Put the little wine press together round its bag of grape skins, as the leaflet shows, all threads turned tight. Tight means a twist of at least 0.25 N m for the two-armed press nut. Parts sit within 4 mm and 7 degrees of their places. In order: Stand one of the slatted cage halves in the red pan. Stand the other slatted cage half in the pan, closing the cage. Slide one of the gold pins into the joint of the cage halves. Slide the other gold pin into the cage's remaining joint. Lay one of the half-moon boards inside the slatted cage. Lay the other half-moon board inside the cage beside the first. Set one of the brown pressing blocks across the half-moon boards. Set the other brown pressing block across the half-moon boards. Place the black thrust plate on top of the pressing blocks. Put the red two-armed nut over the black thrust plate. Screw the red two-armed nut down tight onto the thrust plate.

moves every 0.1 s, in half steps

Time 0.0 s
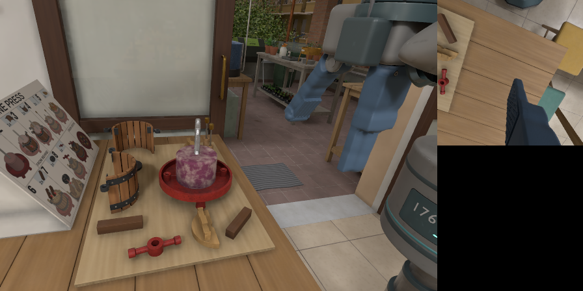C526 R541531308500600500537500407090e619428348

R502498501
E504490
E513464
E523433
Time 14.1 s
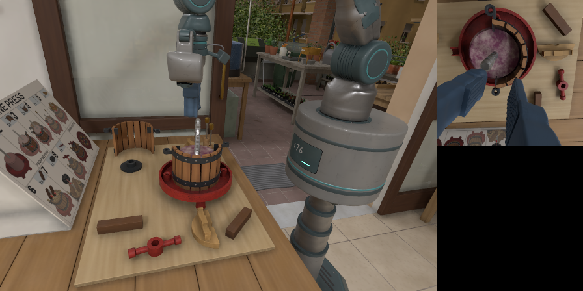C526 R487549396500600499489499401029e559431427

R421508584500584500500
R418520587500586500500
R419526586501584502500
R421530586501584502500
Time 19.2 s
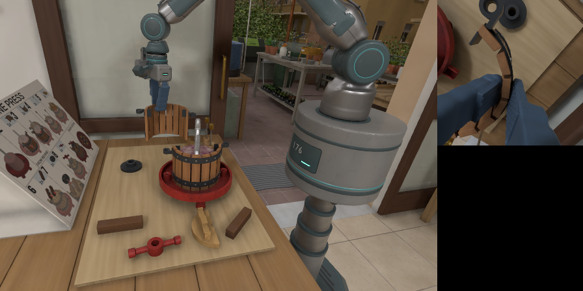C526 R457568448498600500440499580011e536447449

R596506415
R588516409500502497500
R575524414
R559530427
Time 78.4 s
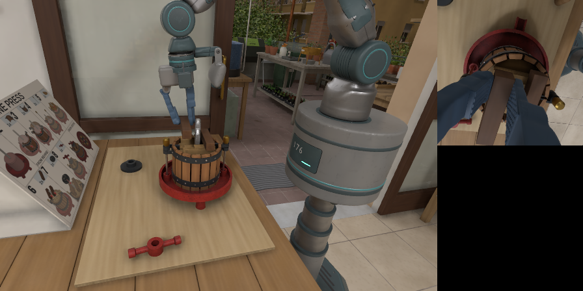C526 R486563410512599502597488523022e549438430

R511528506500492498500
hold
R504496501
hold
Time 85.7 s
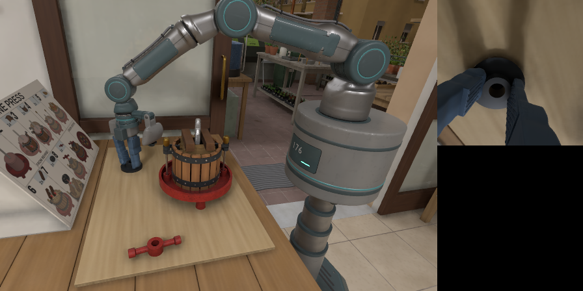C526 R440609425509600496591490459031e513492438

R504496498500498500504
hold
hold
hold
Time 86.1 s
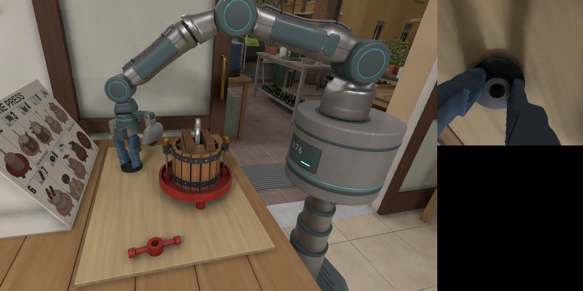C526 R440609425509600496591490460031e513492437

hold
hold
R502470499
R504442498500502500500
R509420496500504500500
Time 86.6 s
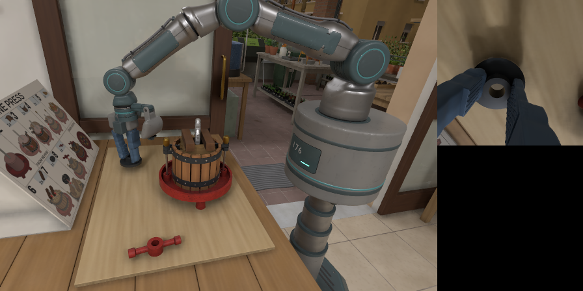C526 R440601425509600495591490459031e514488438

R521412493500504500500
R527404487500506500500
R536402483502510499500
R549400478502514499500
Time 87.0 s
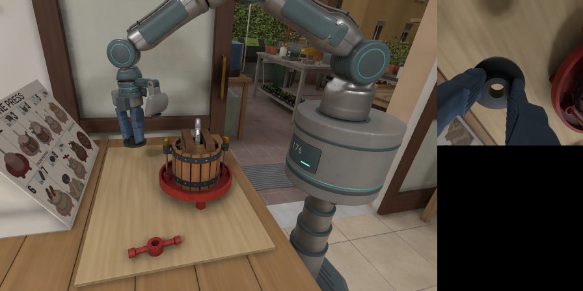C526 R446582422508600495588490453031e521471437

R558398472500516500500
R568398469500518500500
R576404466500520500500
R582412461499522498500
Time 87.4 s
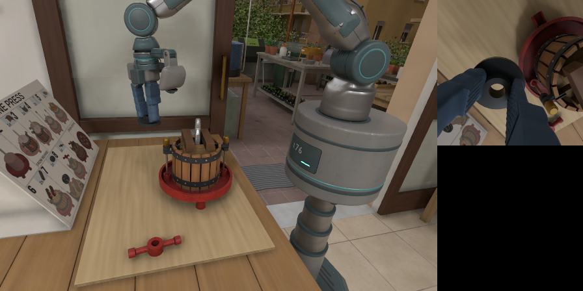C526 R461561415507600494580491441031e535450435

R590420458500526497500
R599434454500528497500
R604446453500530500500
R604464453499530499500
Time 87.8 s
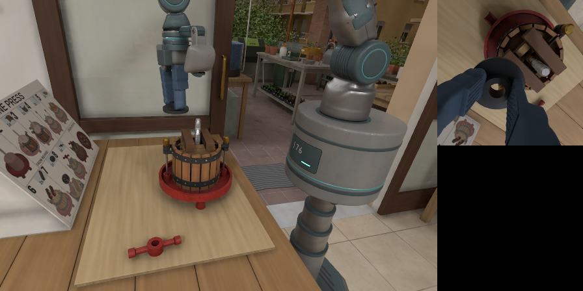C526 R482549406505600492566491425031e553434433

R596480455499526499500
R568500468498518499500
R539512482500512497500
R516512494
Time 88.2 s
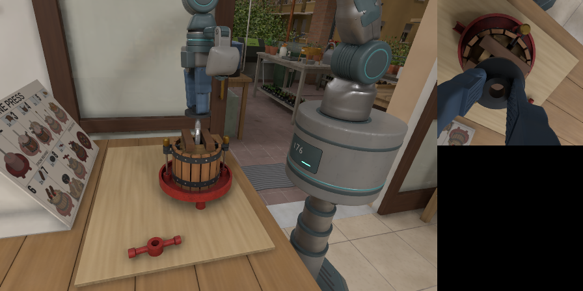C526 R495550400506599491556490418031e562428431

R506502499
hold
hold
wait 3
R501498503
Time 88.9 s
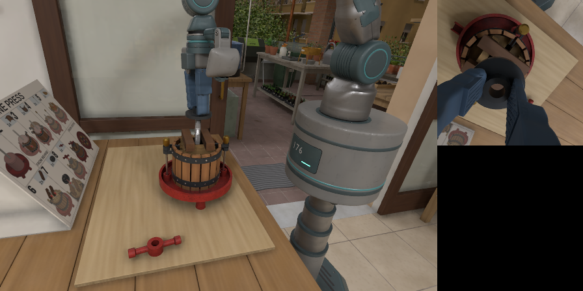C526 R495550400506599491556489418031e562428431

hold
hold
hold
R502502501502500504500
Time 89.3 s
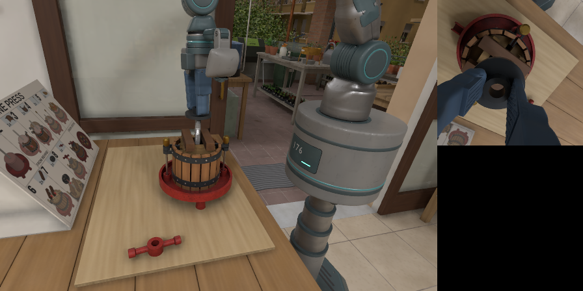C526 R494550400506599491556490418031e562428431

R502508501503500507500
R503512499
R503514499502500501500
R502518501
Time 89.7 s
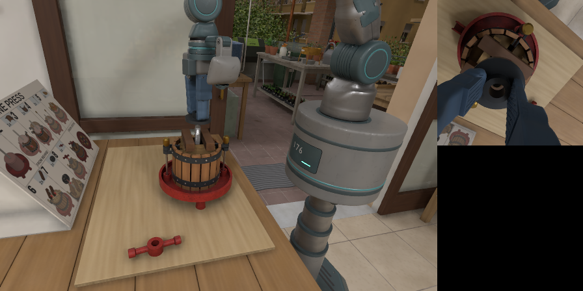C526 R495554400503600493556492418031e561429430

R502522501
R502528501
R502532501
R502530501
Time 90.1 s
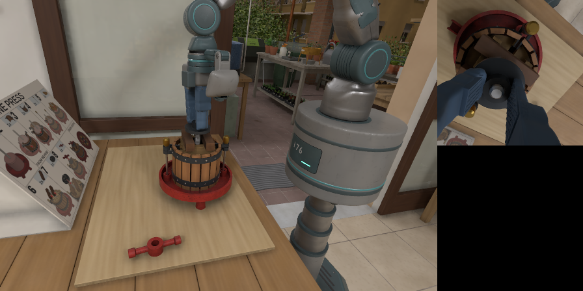C526 R494561400504600493556492418031e558431429

R502524501
R503516502
R503508502
R502500501
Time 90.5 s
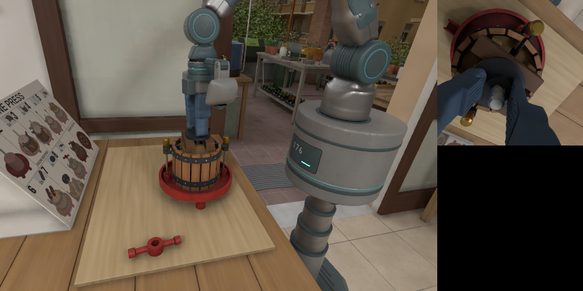C526 R494565400503600493556492418031e555433428

hold
hold
R503498499500500500510
R503498499500500500507
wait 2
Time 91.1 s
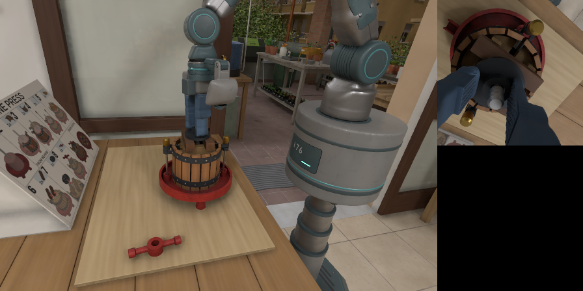C526 R495565400504600493556492418038e555433428

R502498501
hold
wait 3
R503480499
R502464494500500500514
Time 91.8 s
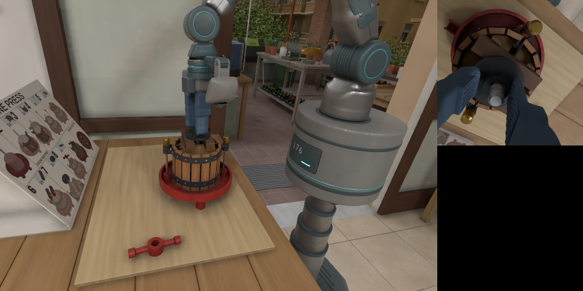C526 R494562400503600493556492418038e556433428

R490466479502502501500
R476484464502504501500
R456508437502506501500
R443530412503508502500
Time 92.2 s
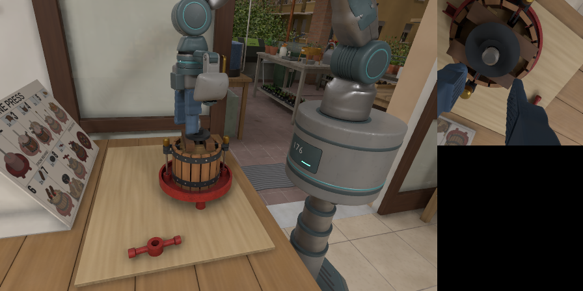C526 R487561389503600494553494416052e554435424

R443546400503508502500
R452554398503508502500
R465562398502508504500
R475570398501508505500
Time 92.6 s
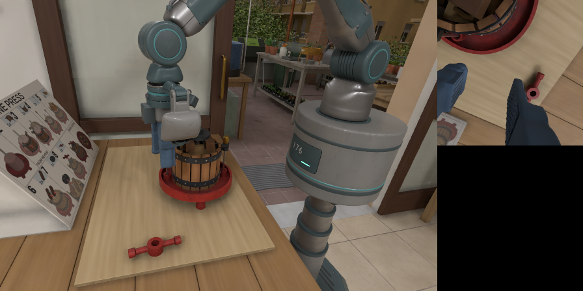C526 R477574367502600498548497412052e543451410

R488578402503508504500
R498582406501508503500
R506586409500506504500
R510584416500504504500
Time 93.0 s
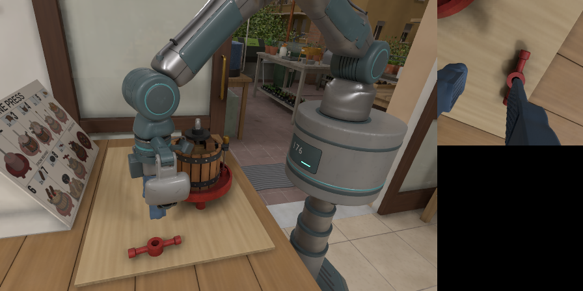C526 R477592346500600500543500410052e538469395

R509572440501504503500
R506554465
R503528488
R503508499
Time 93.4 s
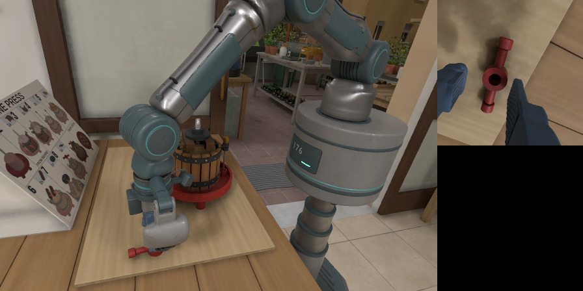C526 R478602339499600501542501409052e537481388

hold
hold
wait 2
R500496504
hold
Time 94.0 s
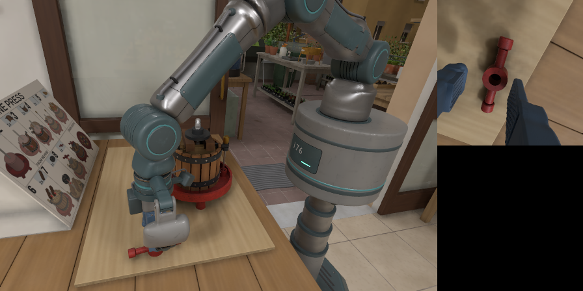C526 R478602339499600500542501409052e537481388

hold
R501496503
hold
R501498503
R501514503
R502530505498502499500
R501536507
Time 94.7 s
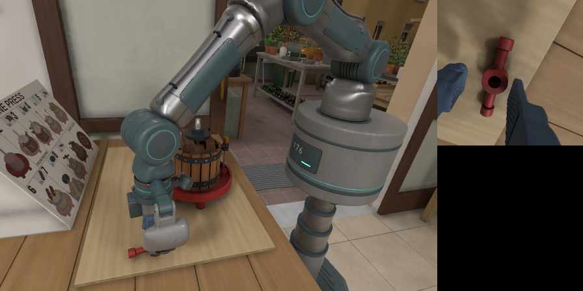C526 R478606339499600500542500409052e536483388

R501530507
R500516504
hold
hold
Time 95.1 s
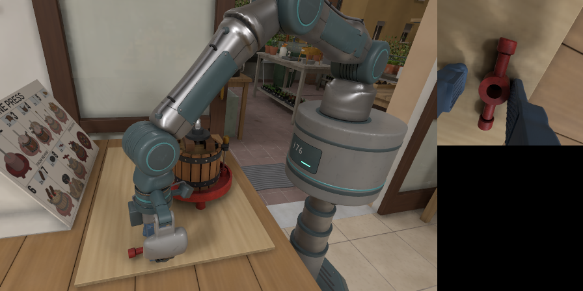C526 R477610340499600500541500409052e535486388

R503496503500500500473
hold
hold
hold
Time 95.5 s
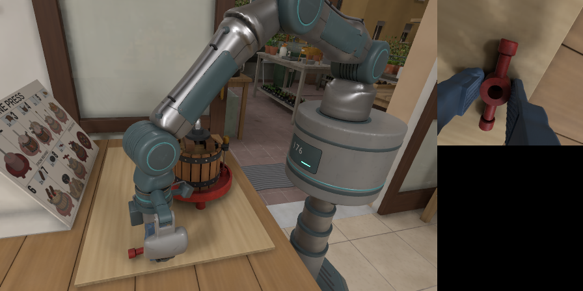C526 R477610340500600500541500409033e535486388

hold
hold
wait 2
R500472504
R501444507
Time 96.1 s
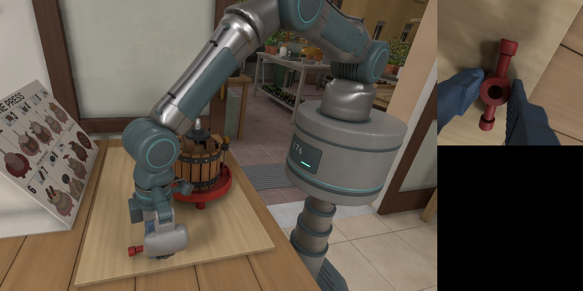C526 R477607340500600500541500409033e536485388

R504420515
R509412528500498500500
R512404543
R514402555501498498500
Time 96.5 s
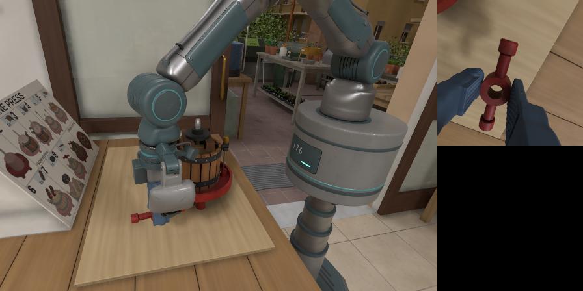C526 R479588347499600499542500409033e540469393

R519400564501498498500
R521402569501498498500
R522404575500496500500
R524408580
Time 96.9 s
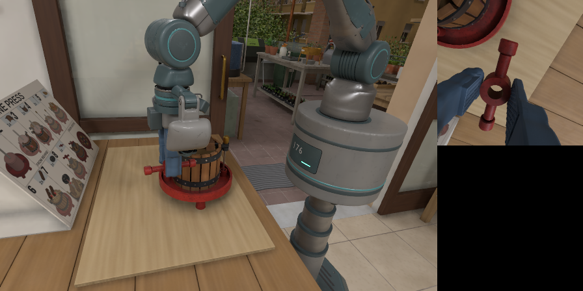C526 R484568362499600498544499410033e547450405

R524416587503496499500
R526424593503496499500
R528434599501496498500
R532444604501496498500
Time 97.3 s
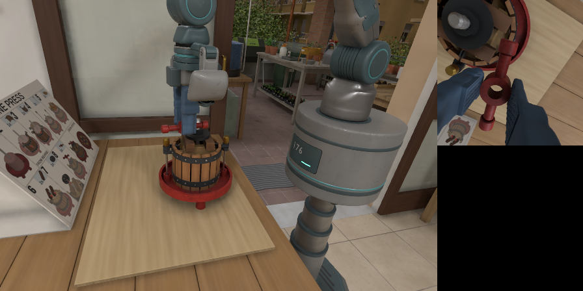C526 R489553382499600498547499412033e557435418

R530460602503496499500
R527476594503496499500
R518496567
R511510538503498499500
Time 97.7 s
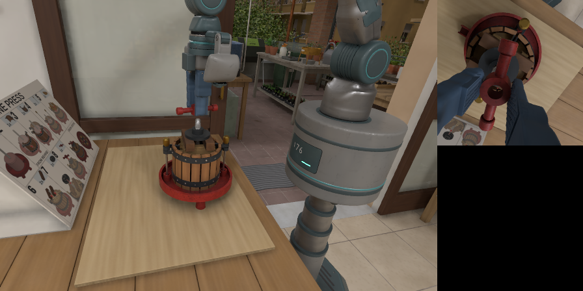C526 R494550399500600499549499413033e563428428

R506510515
hold
hold
hold
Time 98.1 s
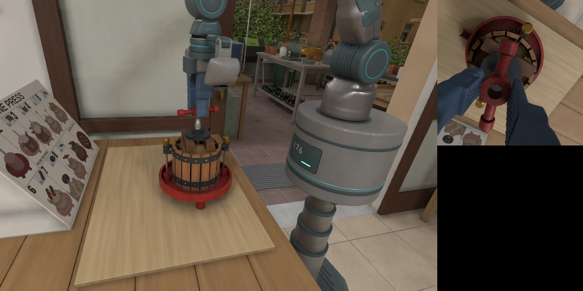C526 R494552400500600500550500413033e563428429

R502502501499500502500
R502508501
R502512501501500503500
R502512501
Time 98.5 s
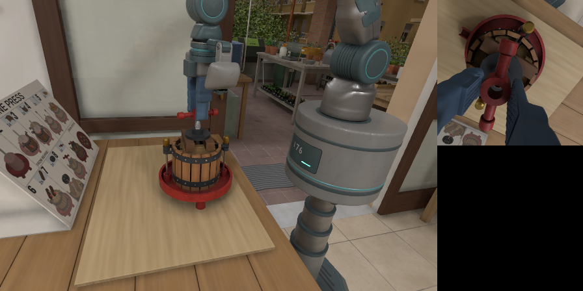C526 R494554400498600500550501413033e562428428

R502512501
R502510501
R502506501
R502502501500504500500
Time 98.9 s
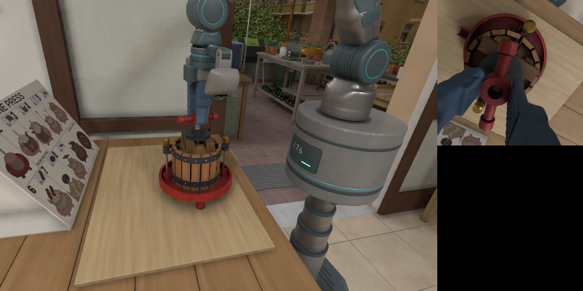C526 R494557400498600500549501413033e561429428

R500498500500522500500
R496498500500548500500
R491498500500578500500
R487498500500600500500
